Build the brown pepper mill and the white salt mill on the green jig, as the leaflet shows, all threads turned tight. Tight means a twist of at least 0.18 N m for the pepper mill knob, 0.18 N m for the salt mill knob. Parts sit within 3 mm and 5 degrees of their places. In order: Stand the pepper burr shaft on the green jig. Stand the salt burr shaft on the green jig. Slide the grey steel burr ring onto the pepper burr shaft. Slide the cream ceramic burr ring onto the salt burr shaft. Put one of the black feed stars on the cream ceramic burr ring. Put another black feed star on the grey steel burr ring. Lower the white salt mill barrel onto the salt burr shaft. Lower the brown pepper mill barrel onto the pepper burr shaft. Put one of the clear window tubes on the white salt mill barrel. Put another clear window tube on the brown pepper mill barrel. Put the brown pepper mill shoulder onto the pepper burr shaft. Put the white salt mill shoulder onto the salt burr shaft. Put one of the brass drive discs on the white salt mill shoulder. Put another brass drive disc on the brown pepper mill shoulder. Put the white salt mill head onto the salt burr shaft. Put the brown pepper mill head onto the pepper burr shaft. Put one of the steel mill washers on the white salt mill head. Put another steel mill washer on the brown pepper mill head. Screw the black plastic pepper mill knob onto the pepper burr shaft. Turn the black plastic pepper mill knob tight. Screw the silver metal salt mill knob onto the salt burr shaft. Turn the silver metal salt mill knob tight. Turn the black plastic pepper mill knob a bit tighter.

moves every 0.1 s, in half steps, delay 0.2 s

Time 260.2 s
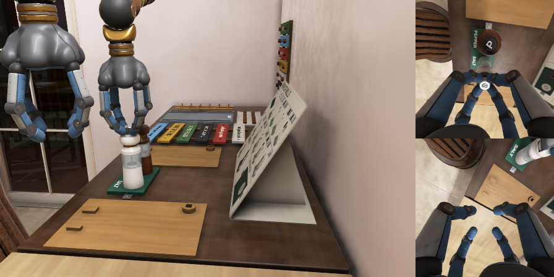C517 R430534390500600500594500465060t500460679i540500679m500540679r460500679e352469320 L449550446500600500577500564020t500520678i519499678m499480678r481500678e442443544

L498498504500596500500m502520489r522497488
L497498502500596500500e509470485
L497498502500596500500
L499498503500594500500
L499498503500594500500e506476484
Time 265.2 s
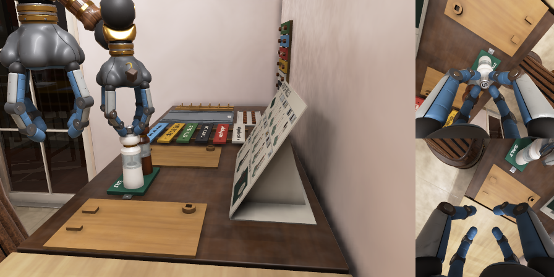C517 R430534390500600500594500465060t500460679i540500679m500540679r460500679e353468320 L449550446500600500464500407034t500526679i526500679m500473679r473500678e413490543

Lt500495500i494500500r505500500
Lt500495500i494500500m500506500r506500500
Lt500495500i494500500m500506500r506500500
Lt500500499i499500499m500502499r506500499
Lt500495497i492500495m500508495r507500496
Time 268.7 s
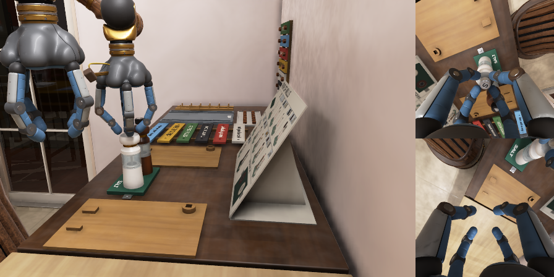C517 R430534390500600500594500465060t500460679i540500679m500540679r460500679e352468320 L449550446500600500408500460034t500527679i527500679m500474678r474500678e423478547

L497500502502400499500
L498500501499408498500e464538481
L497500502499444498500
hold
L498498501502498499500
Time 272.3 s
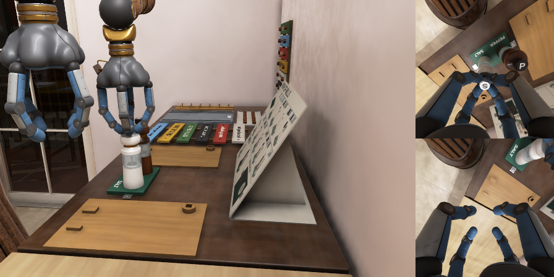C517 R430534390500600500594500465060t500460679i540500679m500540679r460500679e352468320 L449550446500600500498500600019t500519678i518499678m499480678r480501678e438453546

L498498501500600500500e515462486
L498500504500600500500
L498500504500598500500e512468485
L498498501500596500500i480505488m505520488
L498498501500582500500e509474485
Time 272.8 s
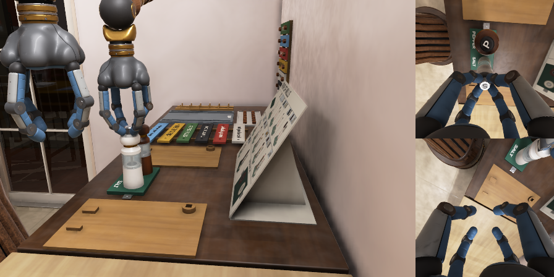C517 R430534390500600500594500465060t500460679i540500679m500540679r460500679e352468320 L449550446500600500580500559019t500519678i518499678m498480678r480501678e443442543

L498498501500544500500
hold
L498498504500502500500i480505488r521495487
hold
hold
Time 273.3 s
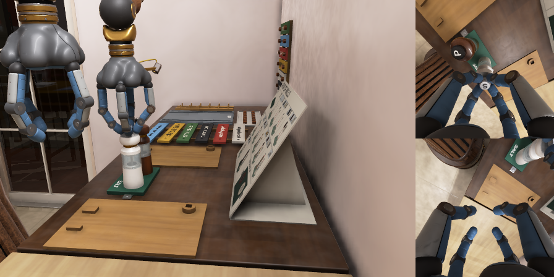C517 R430534390500600500594500465060t500460679i540500679m500540679r460500679e352469320 L449550446500600500600500508019t500519678i519499678m499480678r480501678e445436541

hold
L498498501500530500500
L498498501500554500500
L498498501500540500500
hold
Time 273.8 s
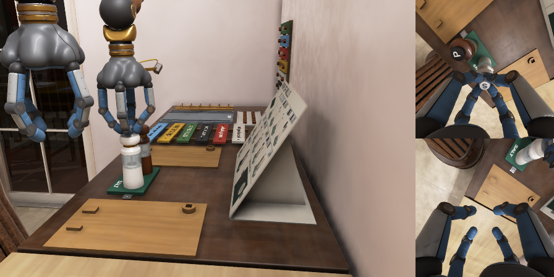C517 R430534390500600500594500465060t500460679i540500679m500540679r460500679e352469320 L449550446500600500600500499019t500519678i519500678m500480678r480501678e445436540

Lt499486492i480505488m505520488r520495488
hold
L497498502497506499500
L497498502500530500500e503488493
L498498504500552500500
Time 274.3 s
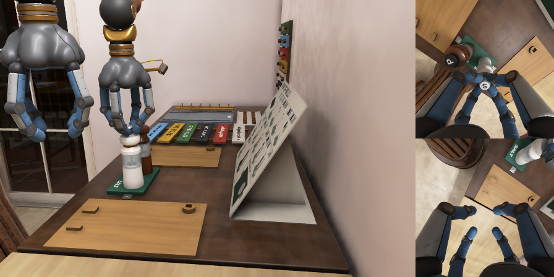C517 R430534390500600500594500465060t500460679i540500679m500540679r460500679e352469320 L449550446500600501598500482019t500519678i519500678m500480678r480501678e445435540

L498498501500540500500
hold
hold
L498498504t499486492i480507488m506520488r520494488
hold
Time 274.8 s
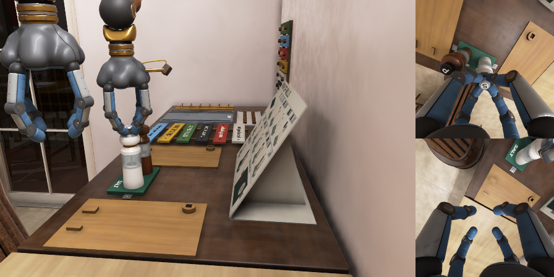C517 R430534390500600500594500465060t500460679i540500679m500540679r460500679e352468320 L449550446500600500590500457019t500519678i519499678m499480678r480501678e446432539

hold
hold
L498498501500530500500
L498498501500556500500e504486488
L497498502500542500500
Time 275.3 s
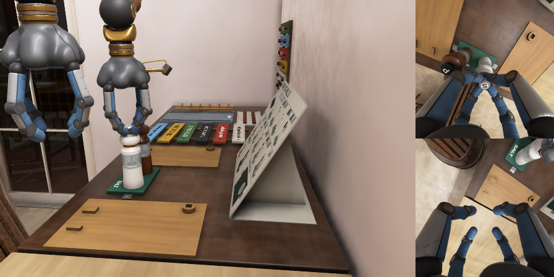C517 R430534390500600500594500465060t500460679i540500679m500540679r460500679e352468320 L449550446500600500590500457019t500519678i519500678m500480678r480500678e446432539

hold
hold
hold
hold
L499498503500530500500
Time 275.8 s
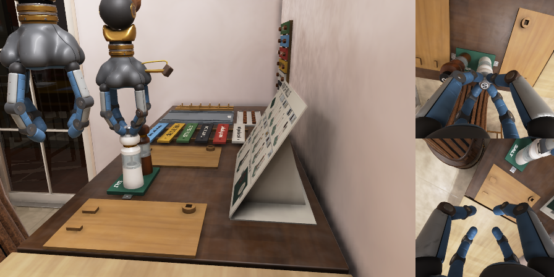C517 R430534390500600500594500465060t500460679i540500679m500540679r460500679e352468320 L449550446500600500576500435019t500519678i519501678m501480678r480499678e446430538

L499498503500554500500t499486492i479504488m503520489r519497489e503486491
L497498502500540500500
L497498502
hold
Lt499486492i479507488m507521488r520494489
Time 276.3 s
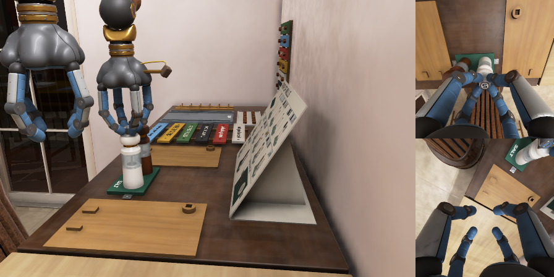C517 R430534390500600500594500465060t500460679i540500679m500540679r460500679e352469320 L449550446500600500558500418020t500519678i519500678m499480678r480501678e447428536

L497498502498508501500
L497498502500532500500
L498500501500552500500
L498500501500540500500t499486492i482502489r521493488e502490492
Lt499487493i483499490m500521488r521492488
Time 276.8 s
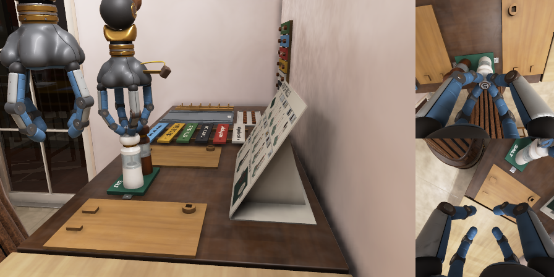C517 R430534390500600500594500465060t500460679i540500679m500540679r460500679e352469320 L449550446500600500549500413020t500518678i518503678m501479678r479502678e447428536

hold
hold
L498498504t500494496i491500495m500512494r511496494
Lt500501500i500501500m500501500r501500500
L498496504t500501500i501501500m500499500r499500500
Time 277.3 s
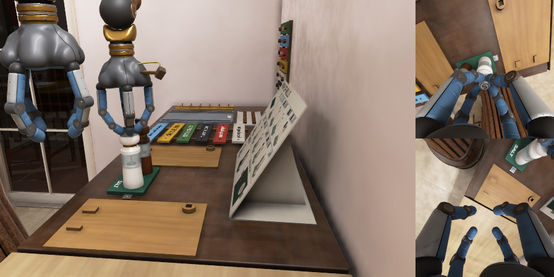C517 R430534390500600500594500465060t500460679i540500679m500540679r460500679e352468320 L449550446500600500534500406019t500517678i517503678m503479678r480502678e447426535

Lt500501500i501500500m500499500r498500500
L498496501t500502499i501500499m500498499r498499499
L498496501t500502499i502500499m500498499r498499499
Lt500506500i507499500m499495500r495498500
L498496504t500506501i507498501m498497501
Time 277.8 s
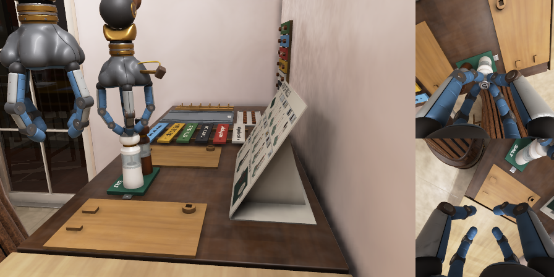C517 R430534390500600500594500465060t500460679i540500679m500540679r460500679e352469320 L449550446500600500533500406024t500520678i520503678m503476679r477503679e447426536

L498494504i505497501r497498501
L497492502t500502501m498500500
L497478502
L499460506500494500500
L502450521500466500500
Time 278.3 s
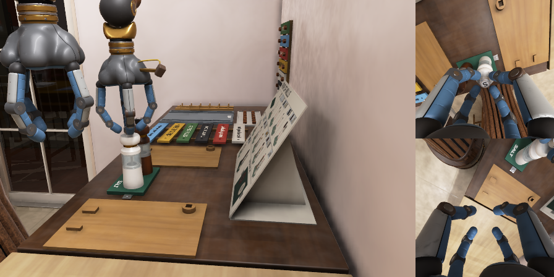C517 R430534390500600500594500465060t500460679i540500679m500540679r460500679e352468320 L449548446500600500533500406035t500527678i527501678m501473679r472501679e447425536

L502448539499434498500e499474549
L503456560499414498500e495478561
L507470572498404501500e489490574
L507500572499402503500
L504530564501408502500
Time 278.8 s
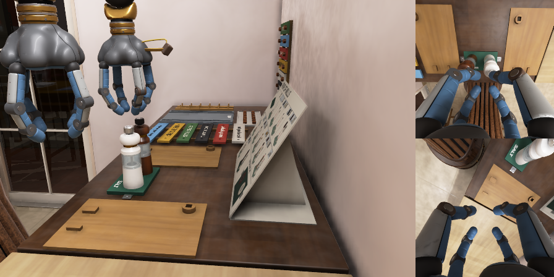C517 R430534390500600500594500465060t500460679i540500679m500540679r460500679e352469320 L449537453501600500570499429034t500527679i527500678m500473679r472500679e447418547

L502540544500428500500
L501532523500450500500e491532515
L499516510502474499500
hold
hold
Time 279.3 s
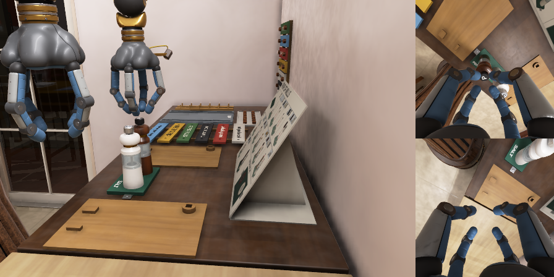C517 R430534390500600500594500465060t500460679i540500679m500540679r460500679e352468320 L451542468500600499600500496034t500527679i527500678m500473679r472500679e443426561

hold
hold
L498500504
hold
hold
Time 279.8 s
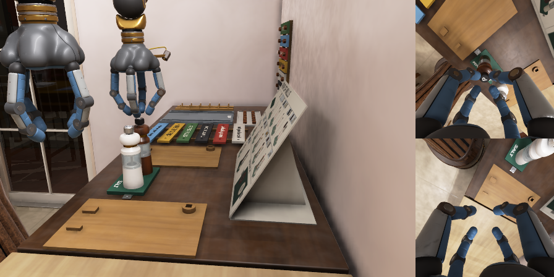C517 R430534390500600500594500465060t500460679i540500679m500540679r460500679e352468320 L451543468501600500600499499034t500527679i527500678m500473679r472500679e443426561

hold
L498516501
L497532502
L497532502
L497522502
L498510504
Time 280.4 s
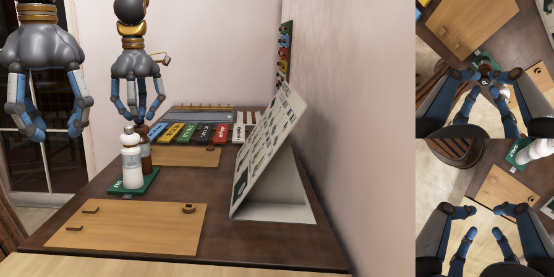C517 R430534390500600500594500465060t500460679i540500679m500540679r460500679e352468320 L451547468500600500600500499034t500527679i527500678m500473679r472500679e443428560

hold
hold
L498498501
Lt500497500i498500500m500503500r503500500
Lt500495500i496500500m500505500r505500500
Lt500495500r505500500
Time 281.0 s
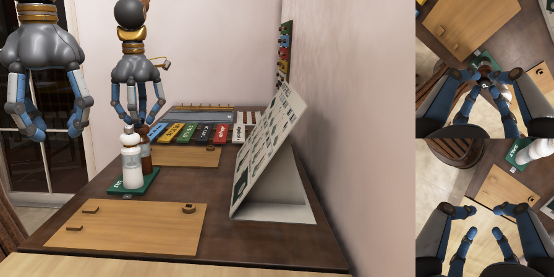C517 R430534390500600500594500465060t500460679i540500679m500540679r460500679e352468320 L451550468501600500600499499034t500527679i527500678m500473679r472500679e442431560

Lt500495500i496500500m500505500r505500500
Lt500495500i496500500m500505500r505500500
Lt500499500i496500500m500502500r506500500
Li495500500m500500499r500500499
Lt500495498i496500498m499507497r506500497
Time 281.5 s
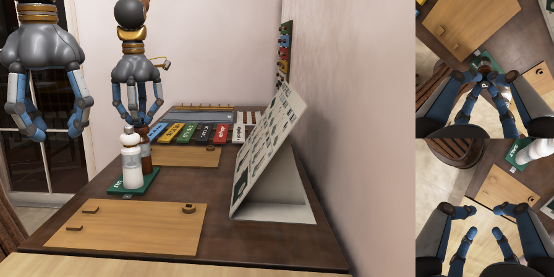C517 R430534390500600500594500465060t500460679i540500679m500540679r460500679e352468320 L451550468501600500600499499023t500521680i522500679m500478680r478500680e442431560

Lt500489495i488500493m499515493r514500492
Lt500485492i482500489m500522489r522500488
L497500502498506501500t500488494i486500492m500517491r518500491
L497500502500534500500r517499491
L499500503500566500500e510476482
L498502501500578500500i487501493
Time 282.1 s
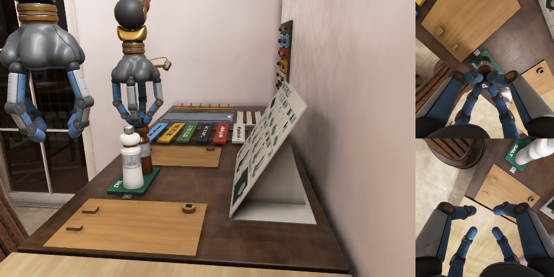C517 R430534390500600500594500465060t500460679i540500679m500540679r460500679e352468320 L451550468500600500600500494020t500519679i519500678m500480679r479501679e442431560

L498500501500574500500t500488493i486503492m503518490r518496490
L497500502500548500500t500487492i484506491m506519489r519494489
L498500504t500485492i482509490m508521488r521491489
Lt500484491i481510489m509522487r521490488
Lm510522487
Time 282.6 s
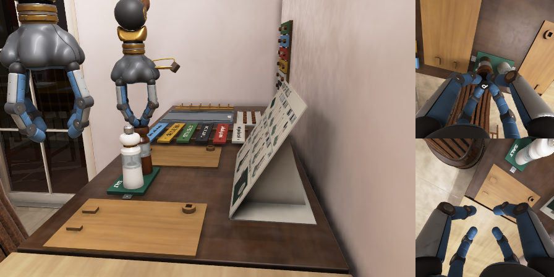C517 R430534390500600500594500465060t500460679i540500679m500540679r460500679e352468320 L451550468500600500581500441019t500519679i519495677m495480678r481505678e444425557

L497500502500502500500t500485492i483511490m510521488r520489488
L497500502500512500500t499486493i484511491m510519489r519488489
L498500504500518500500t499487493i485511491m510518490r517489490e503492491
L498500504500514500500i485510492m509517491r516491491
Lt499488493
